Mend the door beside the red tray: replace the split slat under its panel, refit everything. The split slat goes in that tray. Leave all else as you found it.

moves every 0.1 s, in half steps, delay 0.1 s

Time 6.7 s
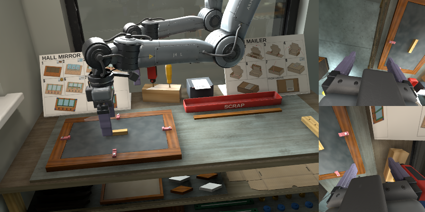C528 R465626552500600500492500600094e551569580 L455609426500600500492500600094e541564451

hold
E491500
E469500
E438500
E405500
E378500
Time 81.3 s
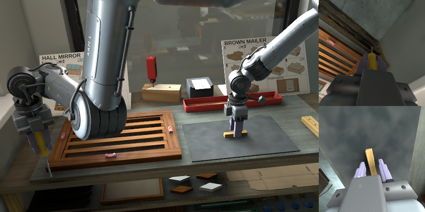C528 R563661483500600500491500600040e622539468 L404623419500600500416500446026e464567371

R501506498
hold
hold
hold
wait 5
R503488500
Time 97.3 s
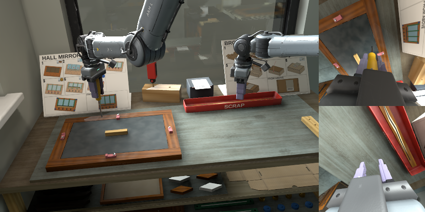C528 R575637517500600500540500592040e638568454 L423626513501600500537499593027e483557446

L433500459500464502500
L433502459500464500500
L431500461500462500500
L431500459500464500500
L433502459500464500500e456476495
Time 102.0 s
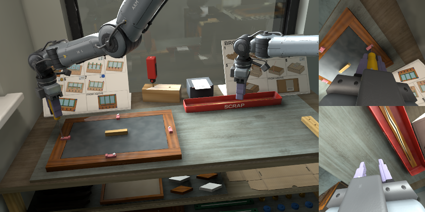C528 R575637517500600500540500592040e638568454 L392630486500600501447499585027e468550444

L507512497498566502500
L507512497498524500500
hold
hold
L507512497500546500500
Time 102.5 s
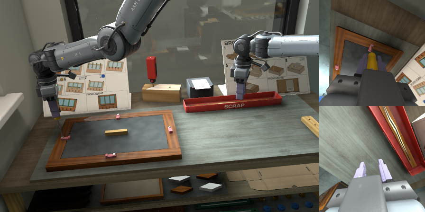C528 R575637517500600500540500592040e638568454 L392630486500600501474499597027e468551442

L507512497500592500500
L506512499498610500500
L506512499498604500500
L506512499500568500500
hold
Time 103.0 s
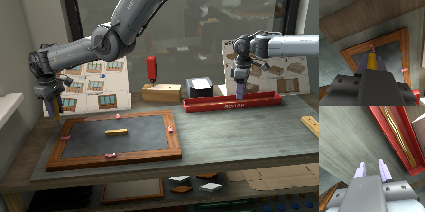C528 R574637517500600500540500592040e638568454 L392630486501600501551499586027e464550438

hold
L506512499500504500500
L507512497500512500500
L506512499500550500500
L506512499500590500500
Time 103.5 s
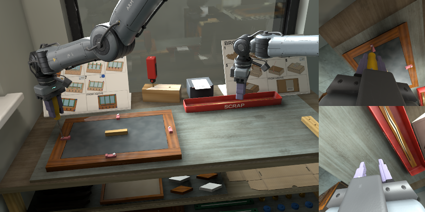C528 R575637517500600500540500592040e638568454 L392630486500600500565500576027e463549438

L506512499500610500500
L506512499500606500500
L509512497500568500500
L509512497500530500500
hold
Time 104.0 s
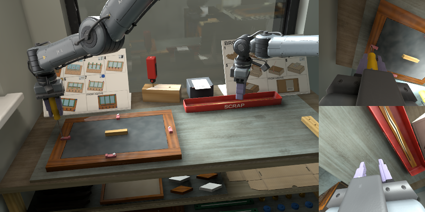C528 R575637517500600500540500592040e638568454 L392630486500600500598500520027e458545436

hold
L508496499500500498500
L510482498500492498500
L522478487498478498500
L530488478500466498500
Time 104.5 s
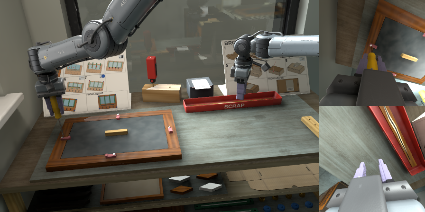C528 R575637517500600500540500592040e638568454 L394627485500600500596500527027e461549434

L539498472500464500500
L539498472500464500500
L537496471500462500500
L537498471498462500500
L539498472498464500500
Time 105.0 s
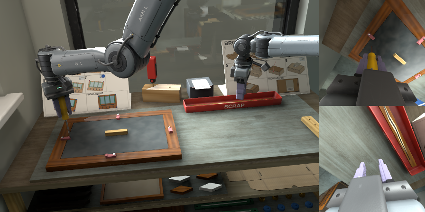C528 R575637517500600500540500592040e638568454 L405626477500600500581500559027e476560429

L538498474500464500500
L538500474500464500500
L538500474500464498500
L539500472500462498500
L538500474498462500500
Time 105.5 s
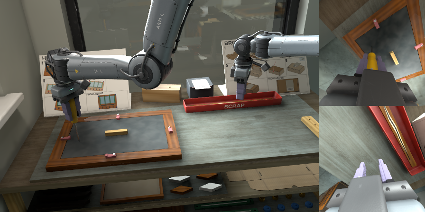C528 R575637517500600500540500592040e638568454 L415626469501600501555499583027e491566425

L538500474498464500500
L538500474500464500500
L539502472500464500500
L539502472500464500500
L538500474500464500500
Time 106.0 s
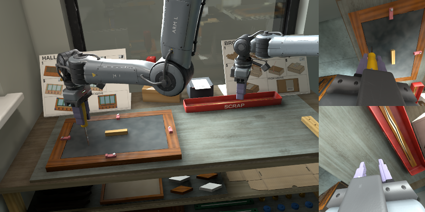C528 R575637517500600500540500592040e638568454 L426626462500600500523500597027e505569420

L538502474500464500500
L538502474500464500500
L538502474500464500500
L538504474498464500500
L538504474498464500500
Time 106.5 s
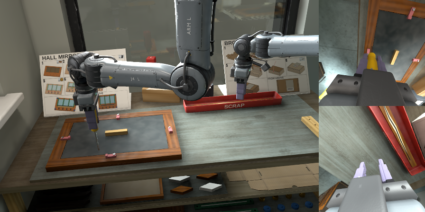C528 R575637517500600500540500592040e638568454 L437627454500600500488500599027e517570414

L536502473500462500500
L532506477500462498500
L518518487500464498500
L504528501500464500500
L496520516500464500500
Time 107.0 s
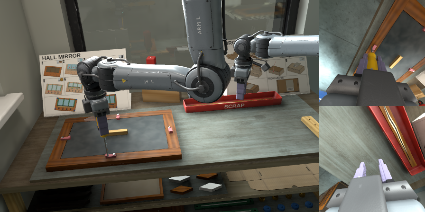C528 R575637517500600500540500592040e638568454 L443630450501600500454500589027e523569409

L494506525500464500500
L495498530500464500500
L502500527500464500500
L507500521500464500500
L511500520500464500500
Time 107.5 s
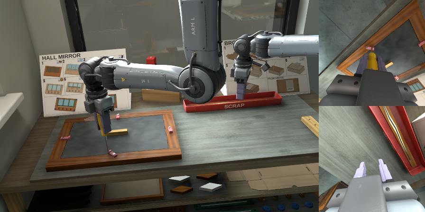C528 R575637517500600500540500592040e638568454 L443631457501600500427500568027e520570410

L516500517500464500500
L516496513500464500500
L505484505500464500500
L497474493500462500500
L508482477500462500500
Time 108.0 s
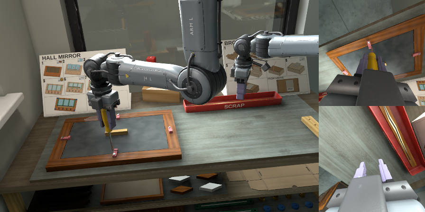C528 R575637517500600500540500592040e638568454 L445628459500600501408500538027e520569408

L521496467498466500500
L520504475498480500500
L507500493500494500500
L500498502
hold
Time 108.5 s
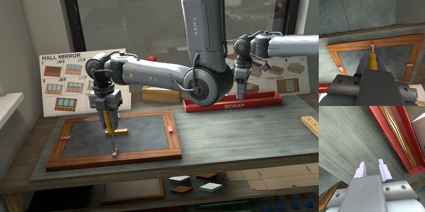C528 R575637517500600500540500592040e638568454 L449628454500600500403500523027e523569405

hold
hold
L498504498
L496510497500502500500
L498512500500516500500
L500512500500530500500
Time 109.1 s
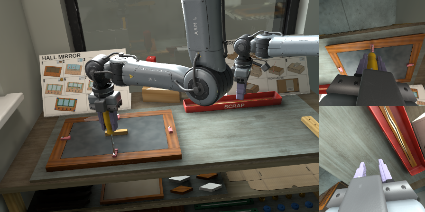C528 R575637517500600500540500592040e638568454 L448629454500600500404500528027e523569405

L505514497500536500500
L507516495500536500500
L507518495500534500500
L507518497500532500500
L507518497498530500500
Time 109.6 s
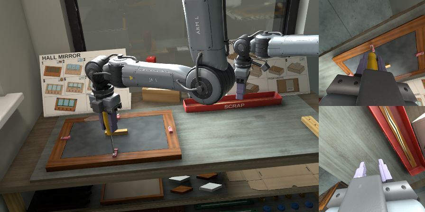C528 R574637517500600500540500592040e638568454 L448630454500600501418499557027e525569406

L507518497498536500500
L505518497500564500500
L505518495500592500500
L507518497500606500500
L502500500500500500500
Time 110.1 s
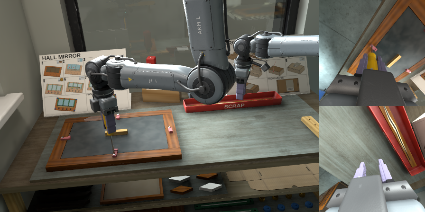C528 R575637517500600500540500592040e638568454 L448630454500600501449499586027e525569406

hold
hold
hold
hold
L502506498
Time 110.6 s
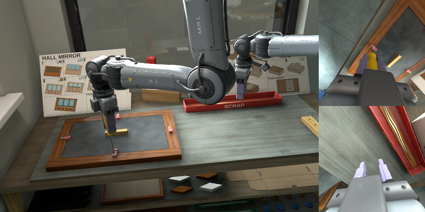C528 R575637517500600500540500592040e638568454 L448630454500600501450499587027e525569406

L502510498500508498500
L503512496500546498500
L504512499500586500500
L504512499500606502500
L504512499500604502500
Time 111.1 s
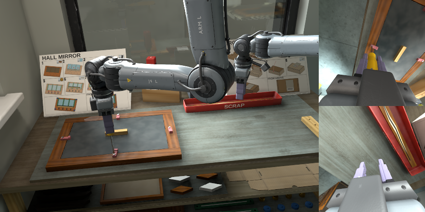C528 R575637517500600500540500592040e638568454 L448630454500600501501499600027e526569408

L504512499500566500500
hold
R502500500
hold
L504512499500510500500
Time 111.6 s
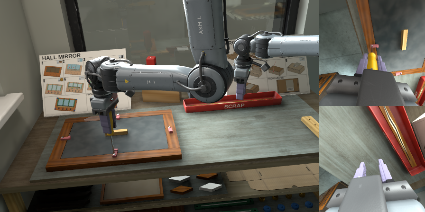C528 R575637517500600500540500592040e638568454 L448630454500600501529499596027e525569409

L504512499500548500500
L504512499500582500500
L504512499500562500500
L504512499500526500500
hold
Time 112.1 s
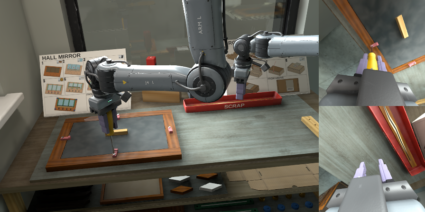C528 R575637517500600500540500592040e638568454 L448630454500600500565500576027e525569410

hold
L504512499500550500500
L504512499500588500500
L504512499500566500500
hold
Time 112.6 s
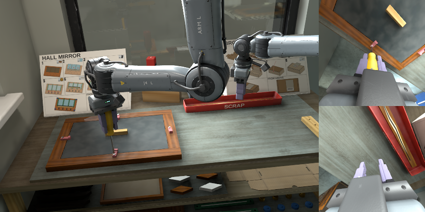C528 R575637517500600500540500592040e638568454 L448630454500600500589500546027e524569412

hold
L504496499500500500500
L508482501500492500500
L523478512500478498500
L538486528500466498500
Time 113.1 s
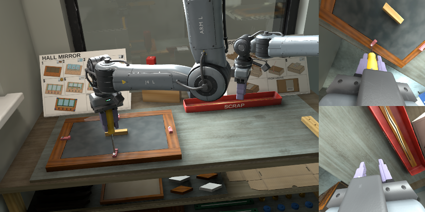C528 R575637517500600500540500592040e638568454 L450627455500600501586499552027e527569413

L550494532498462500500
L550496532500462500500
L550498532500464500500
L551498534500464498500
L551498534500464500500
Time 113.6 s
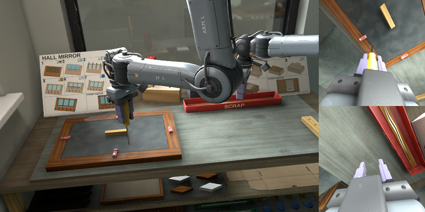C528 R575637517500600500540500592040e638568454 L464626464501600500562500578027e530568405

L551498534500462500500
L550500532500462500500
L549500534502464500500
L552500532502464498500
L552500532500462498500
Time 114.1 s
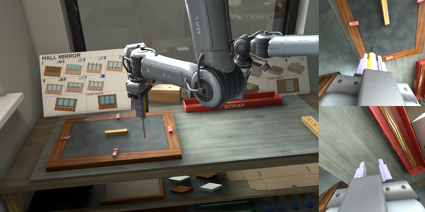C528 R575637517500600500540500592040e638568454 L478626473500600500531500595027e527567397

L551500534500462500500
L549500534500464500500
L550500532500464498500
L551502534500464500500
L551504534500464500500
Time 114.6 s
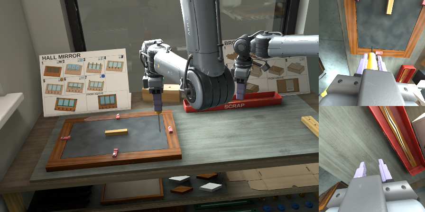C528 R575637517500600500540500592040e638568454 L492626482500600500496500600027e520568396

L550504532500462500500
L546502529500462498500
L538504526500464500500
L522518515500464500500
L504528503500462500500
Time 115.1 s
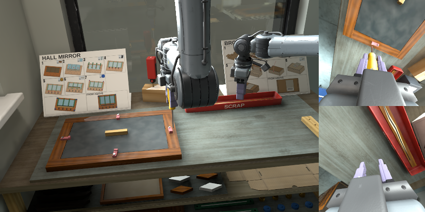C528 R575637517500600500540500592040e638568454 L503628489500600500462500592027e514569400

L486520496500462498500
L475506494500464500500
L470500497500464500500
L474500500500464500500
L479500507500464502500
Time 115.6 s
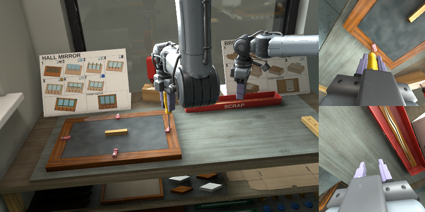C528 R575637517500600500540500592040e638568454 L497631488501600500432501573027e516569401

L480500513500464502500
L481498517500462500500
L487496516500462500500
L495484505500464500500
L505474497500464500500e493500491
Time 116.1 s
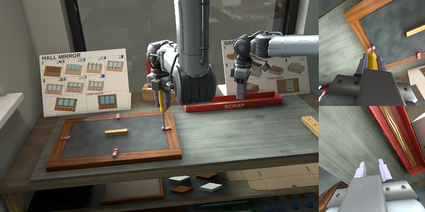C528 R575637517500600500540500592040e638568454 L493630492500600500411500545027e514569405

L523482508500464500500
L535498522500466500500
L525502520500478500500
hold
hold
